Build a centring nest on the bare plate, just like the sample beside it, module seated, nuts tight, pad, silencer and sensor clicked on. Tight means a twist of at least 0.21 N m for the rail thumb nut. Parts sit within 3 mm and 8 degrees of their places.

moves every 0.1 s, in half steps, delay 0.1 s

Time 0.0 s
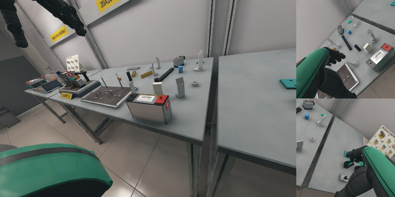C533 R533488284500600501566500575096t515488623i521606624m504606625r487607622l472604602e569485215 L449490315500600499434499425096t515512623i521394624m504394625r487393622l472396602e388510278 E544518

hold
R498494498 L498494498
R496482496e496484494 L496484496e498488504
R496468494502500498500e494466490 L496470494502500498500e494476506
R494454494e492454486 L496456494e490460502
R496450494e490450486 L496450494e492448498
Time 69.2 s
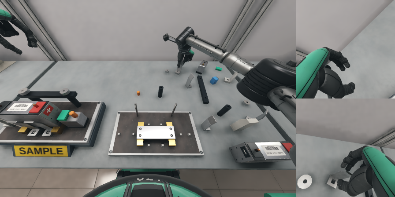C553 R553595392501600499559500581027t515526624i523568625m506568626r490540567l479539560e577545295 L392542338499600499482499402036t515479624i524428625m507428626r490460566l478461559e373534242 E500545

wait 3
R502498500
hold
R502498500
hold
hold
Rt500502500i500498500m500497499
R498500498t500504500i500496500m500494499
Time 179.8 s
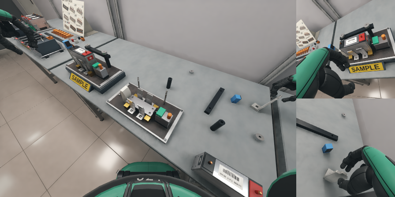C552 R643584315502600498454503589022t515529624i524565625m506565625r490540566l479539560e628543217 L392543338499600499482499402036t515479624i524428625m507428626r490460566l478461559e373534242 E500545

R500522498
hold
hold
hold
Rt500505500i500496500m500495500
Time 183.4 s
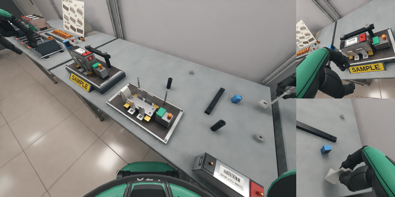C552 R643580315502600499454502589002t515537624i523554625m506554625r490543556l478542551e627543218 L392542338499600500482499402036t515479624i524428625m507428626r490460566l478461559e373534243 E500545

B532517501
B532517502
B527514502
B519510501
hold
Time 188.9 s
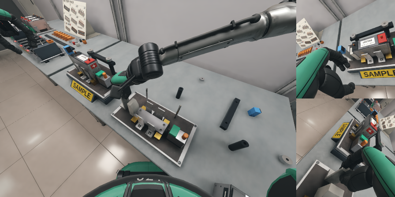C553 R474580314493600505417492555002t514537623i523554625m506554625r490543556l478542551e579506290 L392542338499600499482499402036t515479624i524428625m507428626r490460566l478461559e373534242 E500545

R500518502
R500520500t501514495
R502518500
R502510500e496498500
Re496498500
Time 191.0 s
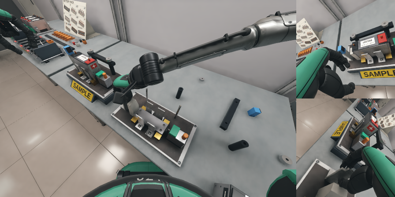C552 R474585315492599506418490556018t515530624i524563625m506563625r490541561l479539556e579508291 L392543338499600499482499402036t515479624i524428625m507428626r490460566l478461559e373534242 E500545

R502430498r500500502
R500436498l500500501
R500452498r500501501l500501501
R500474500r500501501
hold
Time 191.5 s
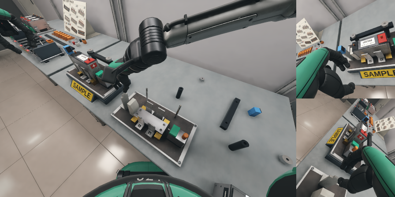C553 R474567314492599507418489556018t515530625i524563625m506563625r490539565l479539559e581500286 L392542338499600499482499402036t515479624i524428625m507428626r490460566l478461559e373534242 E500545

hold
hold
B496498500
B485493500
B471488499
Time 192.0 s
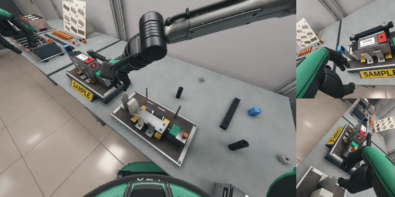C553 R474567314492600506418490556018t515530625i524563625m506563625r490540566l479539560e581499285 L392543338500600499482499402036t515479624i524428625m507428626r490460566l478461559e374533242 E500545

B462484498
B462483499
R502496494 B470487499
B484493499
hold
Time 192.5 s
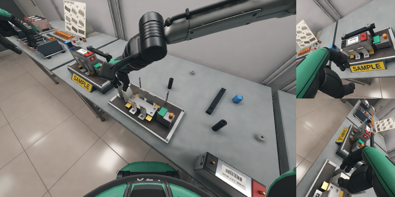C552 R474566315491599507418489556018t515530625i524563625m506563625r490540566l479539560e579500289 L392541338499600500482500402036t515479624i524428625m507428626r490460566l478461559e372534245 E500545

hold
hold
hold
hold
hold
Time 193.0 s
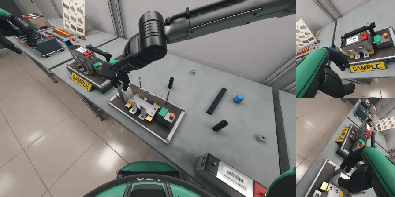C553 R474566314492599506418490556018t515530625i524563625m506563625r490540566l479539560e581499286 L392542338500600499482499402036t515479624i524428625m507428626r490460566l478461559e374534242 E500545

hold
hold
hold
R516486497t500499500i500501500m500501500
R536474498500498500500t500494500i500507500m500507500
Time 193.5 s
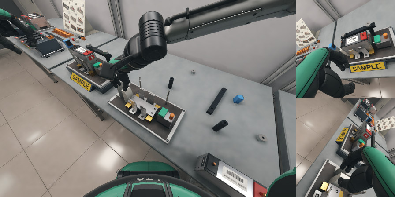C553 R475566314492599506418490556018t515530625i524563625m506563625r490540566l479539560e581499286 L392542338500600499482499402036t515479624i524428625m507428626r490460566l478461559e374534242 E500545

R562482501500496500500t500489500i500511500m500511500
R584498504498494498500e574516460
R600512505498492498500
R604518505498492498500
R606522503498492496500
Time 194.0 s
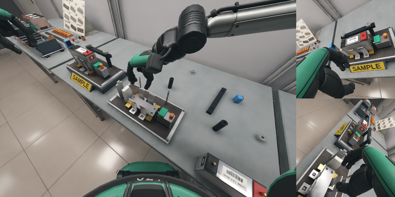C553 R495565316492600506415491552040t515519625i524574625m506574625r490540566l479539560e598503278 L392542338500600499482499402036t515479624i524428625m507428626r490460566l478461559e373534242 E500545

R606522503498492496500e571544437
R606524505498492498500e563546433
R606524505498492498500e555546431
R606524505498494496500
R606524505500494496500
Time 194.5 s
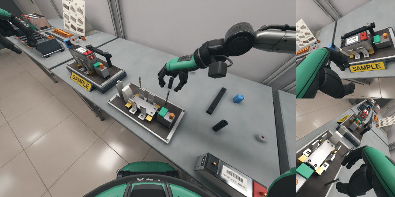C553 R525571319494600504412493546040t515519625i524574625m506574625r490540566l479539560e618517261 L392542338500600499482499402036t515479624i524428625m507428626r490460566l478461559e373534242 E500545

R606522507500492498500
R606522507498492498500
R606524507498492496500
R606524507498492496500
R606522507498494496500
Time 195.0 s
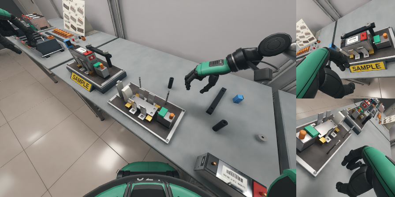C553 R554578321496600503409496540040t515519625i524574625m506574625r490540566l479539560e626528245 L392542338500600499482499402036t515479624i524428625m507428626r490460566l478461559e373534242 E500545

R606522505500494496500
R606524505500492496500
R606524507498492498500
R606522507498494498500
R606524507500494496500
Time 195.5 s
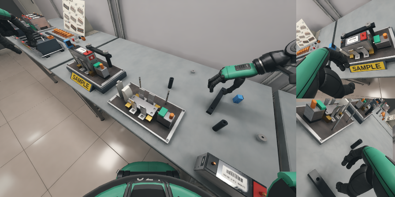C553 R583584324498600501406498534040t515519625i524574625m506574625r490540566l479539560e628532237 L392542338500600499482499402036t515479624i524428625m507428626r490460566l478461559e373534242 E500545

R606524507500492496500
R606522507500492496500e499494518
R598520505500494496500e499492524
R586518504500496496500e497492526
R566516503498496496500
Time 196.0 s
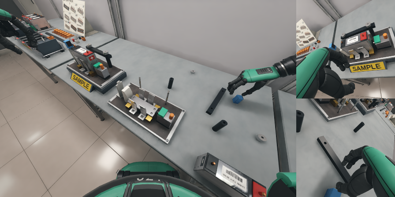C553 R611591327500600501404500528040t515519625i524574625m506574625r490540566l479539560e627531240 L392542338499600499482499402036t515479624i524428625m507428626r490460566l478461559e373534242 E500545

R546510504500496498500
R526506503500498498500
hold
hold
hold
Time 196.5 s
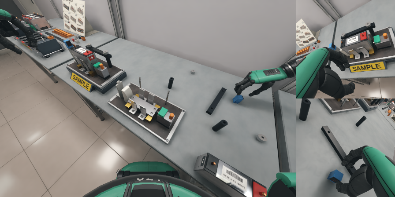C553 R620593328502600500403501526040t515519625i524574625m506574625r490540566l479539560e626531245 L392542338499600499482499402036t515479624i524428625m507428626r490460566l478461559e373534242 E500545

hold
R498520500
R498540500500502500500
R500544500
R500538500
R500524500
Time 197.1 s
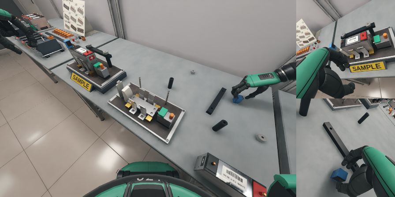C553 R620599328502600500404502527040t515519625i524574625m506574625r490540566l479539560e626532246 L392542338499600499482499402036t515479624i524428625m507428626r490460566l478461559e373534242 E500545

hold
hold
R500498498
Rt500506500i500498500m500497500
R498498500t500508500i500495500m500495500
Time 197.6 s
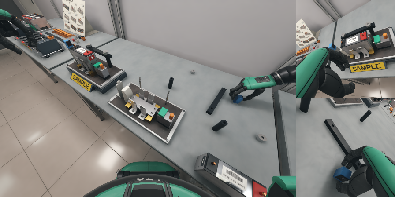C553 R620603328502600500404502527040t515519625i524574625m506574625r490540566l479539560e626532246 L392542338499600499482499402036t515479624i524428625m507428626r490460566l478461559e373534242 E500545

R498498500498498498500m500495500
R498500500t500506500i500496500m500495500
R498500500500500500500t500505500i500496500m500495500
Rt500505500i500496500m500495500
Rt500505500i500496500m500495500
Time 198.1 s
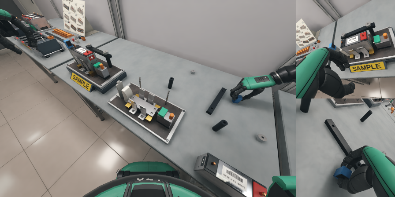C553 R619602328502600500404502526023t515529625i524567625m506566626r490540566l479539560e626532247 L392542338499600499482499402036t515479624i524428625m507428626r490460566l478461559e373534242 E500545

Rt500502499i500499500m500499499
Rt501510497i499497499m500496498r500500499l500500499
Rt502518494i499493498m500492497r500500497l500500497
Rt502523492i499490497m499489496l501500497
R502500498t502521493r500500497
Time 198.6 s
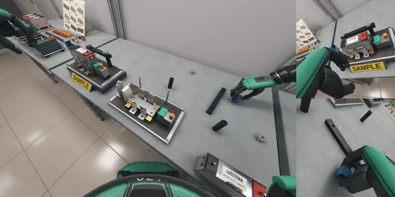C553 R619602328502600500404502526019t515531624i523566625m507565625r490540564l478539558e626532247 L392542338499600499482499402036t515479624i524428625m507428626r490460566l478461559e373534242 E500545

Ri499489497r500500497l501501498
R500498498l500500498
Rr500500497l500500498
Rr500500497l500500498
hold
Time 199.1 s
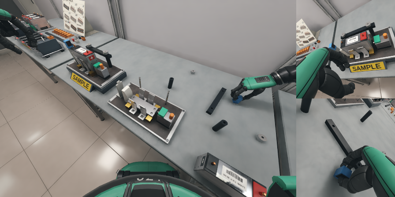C553 R619602327502600500404502526019t515532624i524566625m506565625r490540560l479540554e626532246 L392542338499600499482499402036t515479624i524428625m507428626r490460566l478461559e373534242 E500545

R500490500r500501498l500501498
R500472500
R500460500
R500460500r499501499l500501499
R500470500
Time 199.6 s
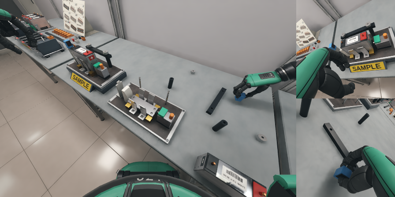C553 R619596328502600500404502526019t515532624i524566625m506565625r491541557l479541552e626532245 L392542338499600499482499402036t515479624i524428625m507428626r490460566l478461559e373534242 E500545

hold
Rt501521493r500501499
hold
hold
R478494501
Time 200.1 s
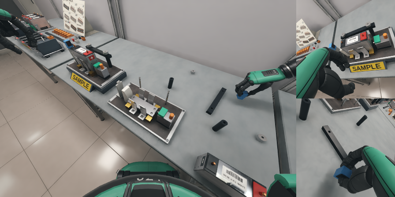C553 R619594328502600500404502526019t515532624i524565625m506565625r490542556l478542551e626531245 L392542338499600499482499402036t515479624i524428625m507428626r490460566l478461559e373534242 E500545

R454490502500502500500
R432486503500504500500
R416484504500506500500
R404480505500506502500
R398480505500506502500e502492498
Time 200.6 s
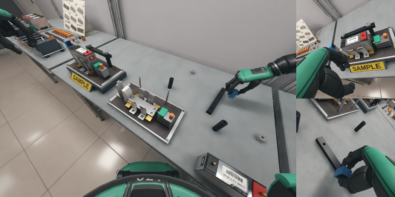C553 R603591328503600500405503530019t515532624i524565625m506565625r490542556l478542551e627531242 L392542338499600499482499402036t515479624i524428625m507428626r490460566l478461559e373534242 E500545

R396480507500506500500e500490506
R396478507500506500500e499490512
R396480505500506502500e499488518
R396480507500506502500
R396480505500506502500
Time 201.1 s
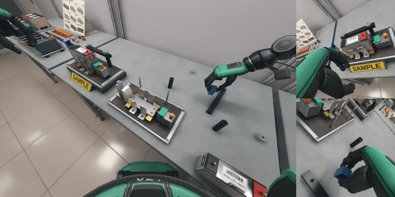C553 R575585329502600500406502535019t514532624i524565625m506565625r490542556l478542551e626529244 L392542338499600499482499402036t515479624i524428625m507428626r490460566l478461559e373534242 E500545

R396480505502506500500
R396480507502506500500
R396480507500506502500e478470547
R396480505500506502500e474464551
R398480507502506500500
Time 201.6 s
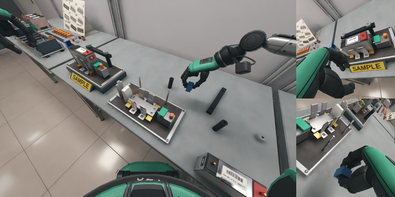C553 R546580329502600500409502540019t514532624i524565625m506565625r490542556l478542551e622523255 L392542338499600499482499402036t515479624i524428625m507428626r490460566l478461559e373534242 E500545

R398482507502506500500
R396480507500506502500
R396478507500506502500e447456559
R398480507502508500500
R398480507502508500500
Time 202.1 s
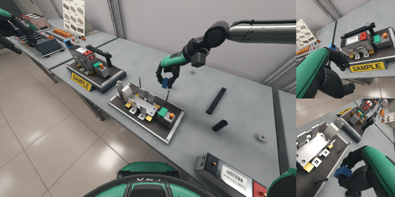C553 R517575330502600501411501545019t514532624i524565625m506565625r490542556l478542551e609513271 L392542338499600499482499402036t515479624i524428625m507428626r490460566l478461559e373534242 E500545

R396478507502506500500
R398478509502506500500t503521493i498490497r500501500e420464548
R398480509502506502500e414464542
R398480509502506502500e414470536
R398480509502508500500e411476532
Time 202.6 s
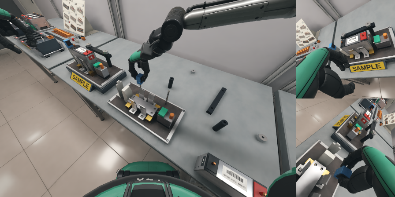C553 R489569330501600501414501551019t515532624i523565625m506565625r490543556l478542551e588503284 L392542338499600499482499402036t515479624i524428625m507428626r490460566l478461559e373534242 E500545

R406484509502506500500e417484526
R418490508502506502500e427490520
R440498511e445496513
R463504512504502502500e462502510
R482506507504502502500e482502505
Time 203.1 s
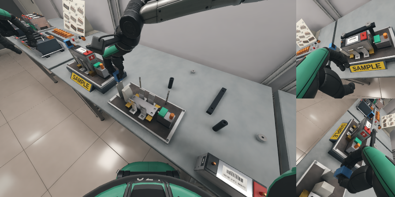C553 R467567332501600502416500555019t515532624i523565625m506565625r490543556l478542551e567499290 L392542338499600499482499402036t515479624i524428625m507428626r490460566l478461559e374534242 E500545

Re496498500
hold
hold
R504500502500498500500
R506504502500496502500
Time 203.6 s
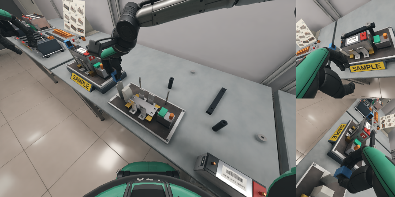C553 R465568332500600503417498555019t515532624i523565625m506565625r490543556l478542551e564499290 L392542338499600499482499402036t515479624i524428625m507428626r490460566l478461559e373534242 E500545

R504510502
R502516500
R500518500
R500516498
R500516500
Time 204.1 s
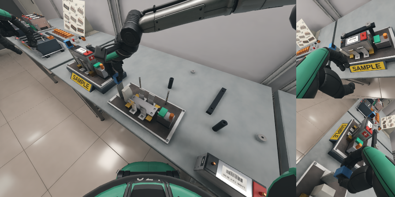C553 R466571333499600503416498554019t515532624i523565625m506565625r490543556l478542551e565501291 L392542338499600499482499402036t515479624i524428625m507428626r490460566l478461559e373534242 E500545

R500516500
R500510500
hold
R502502500
R502496500
R500492500
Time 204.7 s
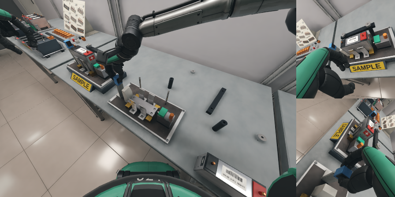C552 R466573333499600504416497554019t515532624i523565625m506565625r490543556l478542551e565502292 L392542338499600499482499402036t515479624i524428625m507428626r490460566l478461559e373534242 E500545

R500490500
hold
R500494498
R500496500
Rt501520493
